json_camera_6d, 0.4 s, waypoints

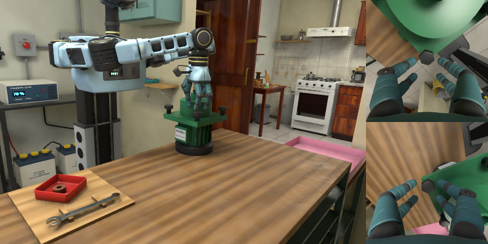R 50 -59 899, -3 97 26, -40 -24 88, 38, tips 19 -27 131, 19 27 131, -19 27 131, -19 -27 131. L 49 -115 1124, -3 97 25, -100 0 -9, 39, tips 19 28 131, 19 -28 131, -19 -28 131, -19 28 131. Base. Camera 1253, 3 -97 -25
{"right": {"position": [0.050, -0.059, 0.899], "rotation": [-0.917, 0.078, -0.390, -0.397, -0.245, 0.885], "gripper": 0.038, "thumb": [0.019, -0.027, 0.131], "index": [0.019, 0.027, 0.131], "middle": [-0.019, 0.027, 0.131], "ring": [-0.019, -0.027, 0.131]}, "left": {"position": [0.049, -0.115, 1.124], "rotation": [0.090, 0.253, -0.963, -0.996, -0.003, -0.094], "gripper": 0.039, "thumb": [0.019, 0.028, 0.131], "index": [0.019, -0.028, 0.131], "middle": [-0.019, -0.028, 0.131], "ring": [-0.019, 0.028, 0.131]}, "base": [0.000, 0.000, 0.000]}

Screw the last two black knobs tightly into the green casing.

{"right": {"position": [0.051, -0.059, 0.894], "rotation": [-0.095, 0.247, -0.965, -0.995, -0.051, 0.084], "gripper": 0.038, "thumb": [0.019, -0.027, 0.131], "index": [0.019, 0.027, 0.131], "middle": [-0.019, 0.026, 0.131], "ring": [-0.019, -0.028, 0.130]}, "left": {"position": [0.047, -0.097, 1.131], "rotation": [0.195, 0.254, -0.947, -0.980, 0.023, -0.196], "gripper": 0.039, "thumb": [0.018, 0.028, 0.131], "index": [0.019, -0.028, 0.132], "middle": [-0.019, -0.028, 0.131], "ring": [-0.019, 0.027, 0.131]}, "base": [0.000, 0.000, 0.000]}
